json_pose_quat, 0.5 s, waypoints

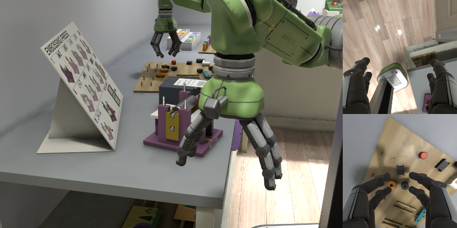R 492 -568 876, -1 1 -100, -91 -42 0, 40, tips 18 -28 146, 18 28 146, -18 28 146, -18 -28 146. L 431 495 929, 0 0 -100, 85 -53 0, 126, tips 18 74 147, 18 -74 147, -18 -74 147, -18 74 147. Base. Camera 548 1036 1229, -5 -93 -36, -100 5 0
{"right": {"position": [0.492, -0.568, 0.876], "rotation": [0.004, -0.843, 0.537, 0.007], "gripper": 0.040, "thumb": [0.018, -0.028, 0.146], "index": [0.018, 0.028, 0.146], "middle": [-0.018, 0.028, 0.146], "ring": [-0.018, -0.028, 0.146]}, "left": {"position": [0.431, 0.495, 0.929], "rotation": [0.000, 0.875, 0.485, 0.001], "gripper": 0.126, "thumb": [0.018, 0.074, 0.147], "index": [0.018, -0.074, 0.147], "middle": [-0.018, -0.074, 0.147], "ring": [-0.018, 0.074, 0.147]}, "base": [0.000, 0.000, 0.000]}

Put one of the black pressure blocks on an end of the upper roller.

{"right": {"position": [0.494, -0.580, 0.868], "rotation": [0.002, -0.848, 0.529, 0.004], "thumb": [0.018, -0.027, 0.146], "middle": [-0.018, 0.029, 0.146]}, "left": {"position": [0.431, 0.496, 0.929], "rotation": [0.001, 0.875, 0.485, 0.000]}}
